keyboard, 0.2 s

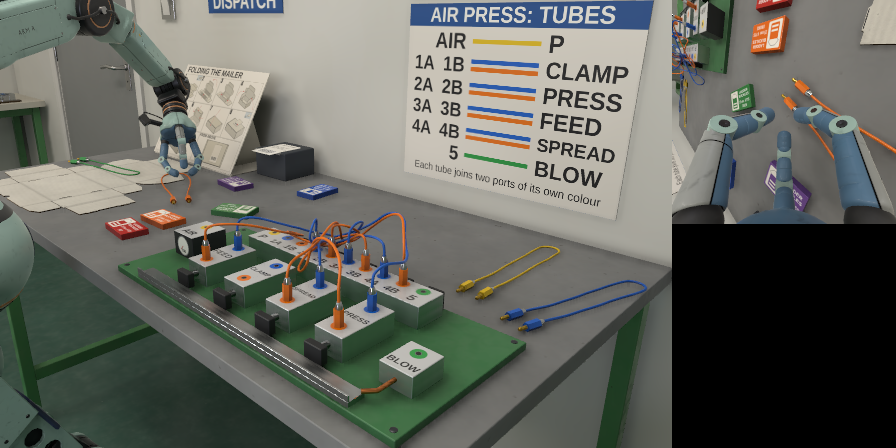R -366 348 1363, 24 70 -68, -24 72 65, 26, tips 0 -21 147, 18 11 147, -18 11 147. Base. Camera 406, 0 34 94, 100 0 0

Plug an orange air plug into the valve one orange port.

> f18
